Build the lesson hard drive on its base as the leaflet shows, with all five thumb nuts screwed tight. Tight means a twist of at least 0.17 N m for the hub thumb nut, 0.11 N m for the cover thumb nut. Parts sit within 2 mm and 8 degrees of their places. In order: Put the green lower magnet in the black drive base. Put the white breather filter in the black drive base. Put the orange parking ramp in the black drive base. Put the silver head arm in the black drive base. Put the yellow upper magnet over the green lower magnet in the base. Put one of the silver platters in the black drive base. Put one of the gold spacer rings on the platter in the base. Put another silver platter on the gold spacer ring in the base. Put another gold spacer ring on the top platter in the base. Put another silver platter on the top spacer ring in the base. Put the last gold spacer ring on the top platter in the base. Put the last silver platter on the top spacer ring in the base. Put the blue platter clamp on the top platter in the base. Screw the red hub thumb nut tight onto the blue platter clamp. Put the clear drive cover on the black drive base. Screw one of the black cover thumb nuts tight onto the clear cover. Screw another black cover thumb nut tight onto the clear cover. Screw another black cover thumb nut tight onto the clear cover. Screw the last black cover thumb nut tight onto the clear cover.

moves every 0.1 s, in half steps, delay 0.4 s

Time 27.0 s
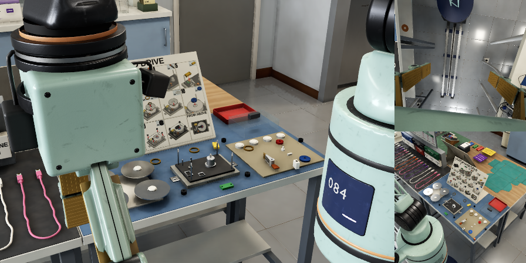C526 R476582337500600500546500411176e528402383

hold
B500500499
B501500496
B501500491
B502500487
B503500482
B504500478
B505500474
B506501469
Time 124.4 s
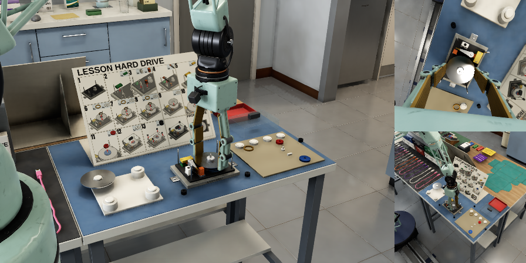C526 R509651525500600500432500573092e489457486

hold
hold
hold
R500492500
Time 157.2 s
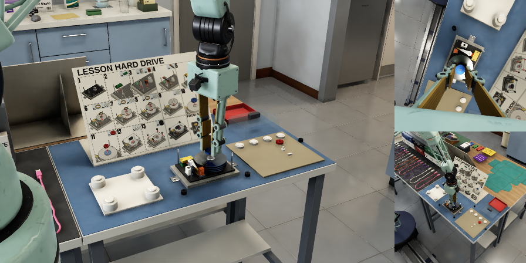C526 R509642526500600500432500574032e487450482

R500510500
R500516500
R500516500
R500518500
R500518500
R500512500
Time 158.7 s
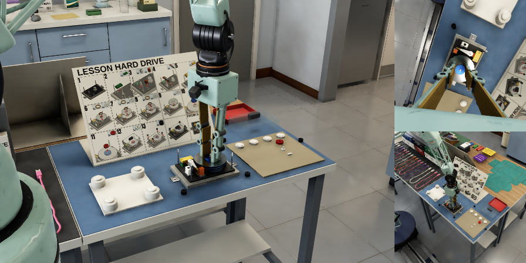C526 R509647526500600500432500574036e488454484

R516454512500490500500
R536450526500478500500
R562460544500464500500
R584472558500452500500
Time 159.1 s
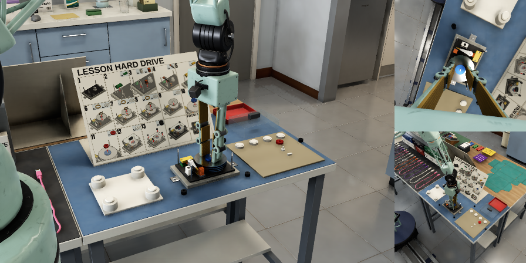C526 R509646526500600500432500573039e488452483

R596484566500444500500
R596492568500442500500
R596498568502444498500
R596502568502444498500
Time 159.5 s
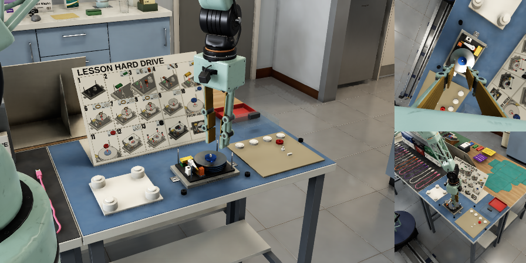C526 R518636532500600500419500559039e491450480

R596508568502442498500
R596512568504444496500
R596522568506444496500
R590530564506448496500
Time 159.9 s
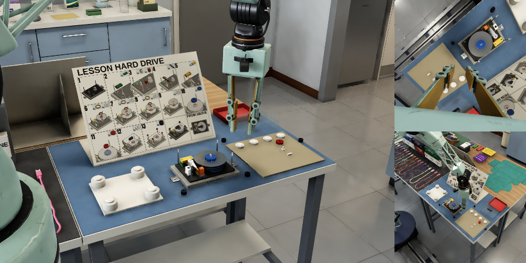C526 R537634546499600499402499522039e500462482

R574544552504458496500
R554550538504468496500
R530546522506482496500
R514534510506492496500
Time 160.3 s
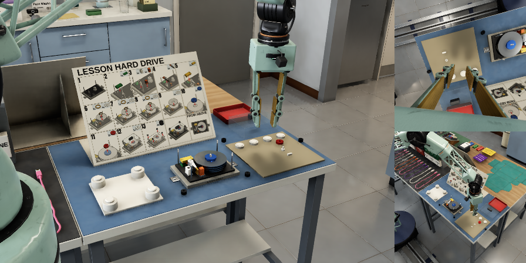C526 R554636559498600498401498486039e507475485

R504518504
R500508502
hold
hold
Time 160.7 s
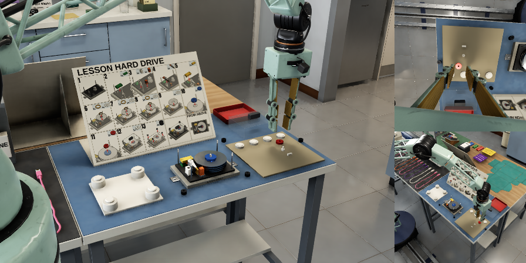C526 R566645567498600498408497462039e513494488

hold
R502514500500500498496
R502528498
R500538496
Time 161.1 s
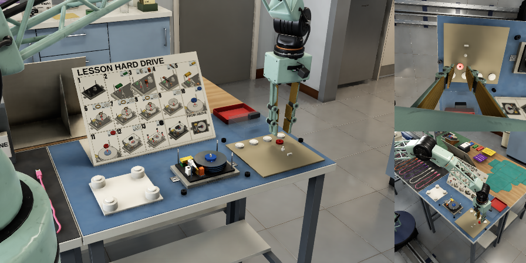C526 R566647568499600500408499461039e513493488

R500536498
R502528500
R500524500
R500514498
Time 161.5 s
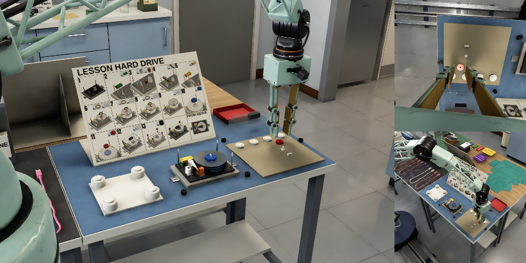C526 R567651567500600500408500461035e513496489

hold
hold
hold
R500500500500500500476
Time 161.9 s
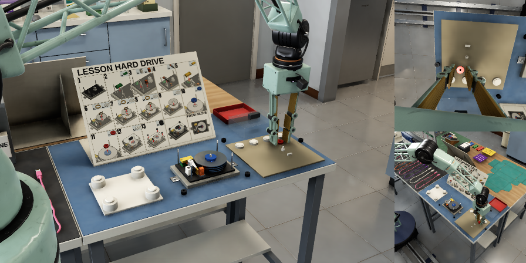C526 R567657567500600500408500461035e514500490

hold
hold
hold
hold
hold
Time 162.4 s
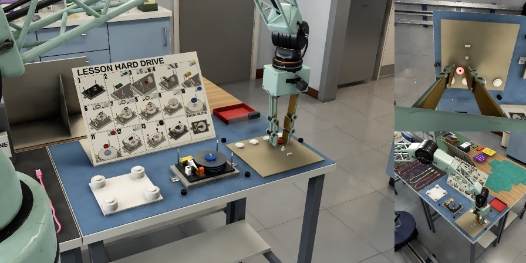C526 R567657567500600500408500461030e514500490

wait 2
R500482500
R496464498500496500500
R480440486500480500500
R458434472498462502500
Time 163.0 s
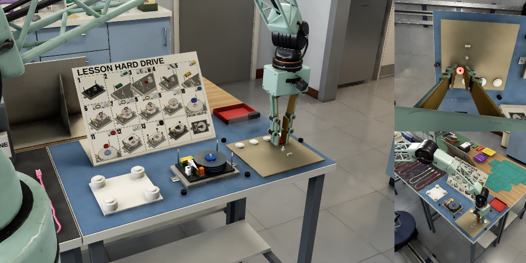C526 R567657567500600500408500461023e514500490

R434440456498440502500
R418458444496422502500
R410478438496414502500
R410484436496412502500
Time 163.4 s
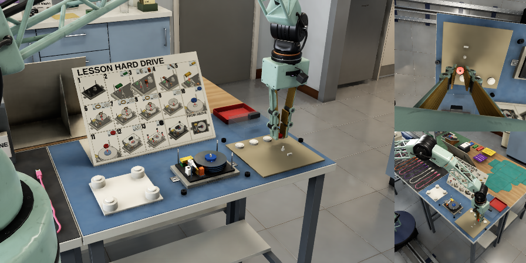C526 R563647564501600501414501449023e511487487

R410492436494412502500
R410498438494412502500
R408502438494414504500
R410500436496414504500
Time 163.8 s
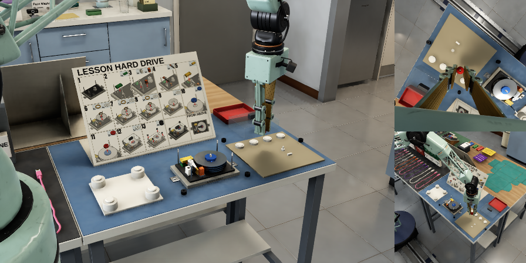C526 R546640552502600502457503410023e503467484

R412500438496414504500
R416502442496418502500
R428506450496430502500
R442510460496444502500
